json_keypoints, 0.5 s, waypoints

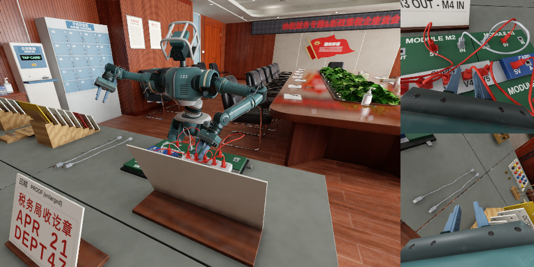R 469 -308 267, 62 11 -77, 74 -40 54, 30. L 504 361 74, 65 -28 -70, -40 -92 -1, 30. Base. Camera 1198 735 512, -82 -43 -38, -46 89 -1
{"right": {"points": [394.0, -321.9, 360.0, 450.5, -298.6, 253.8, 487.4, -318.4, 280.7]}, "left": {"points": [425.6, 394.8, 158.1, 494.1, 337.9, 73.9, 514.1, 383.5, 74.2]}, "base": [0.0, 0.0, 0.000]}

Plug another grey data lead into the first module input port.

{"right": {"points": [394.1, -321.9, 359.6, 450.6, -298.5, 253.4, 487.5, -318.3, 280.3]}, "left": {"points": [353.2, 422.6, 273.0, 421.8, 365.8, 188.8, 441.8, 411.4, 189.1]}}
